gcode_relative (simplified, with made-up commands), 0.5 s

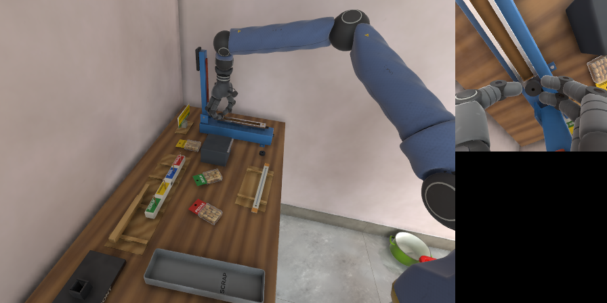R 489 -1001 92, 0 -1 -100, 84 54 0, 29, tips 0 -26 158, 15 25 160, -15 25 160. Base. Camera 683 -1 679, -19 -76 -62, -98 18 7

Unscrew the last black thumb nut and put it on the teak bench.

G91 G1 X-15.8 Y5.1 Z-1.5 A-0.3 B0.1 C28.0 S28.2
M100 (index) 0.0 -1.0 -0.2
M100 (base) 0.1 0.0 0.1
